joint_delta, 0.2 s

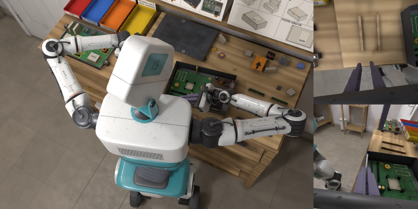R joints 79 76 -111 133 -72 21 -51, 319 -89 64, 14 81 -57, 99 -17 0, 4. L joints 112 40 -114 111 -77 76 51, 421 169 107, -1 0 -100, -25 -97 0, 26. Torso joints 377. Base. Camera -377 -226 1448, 42 17 -89, 17 -98 -10

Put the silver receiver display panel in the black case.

R498499499498499498499497 L500500500499500500500500
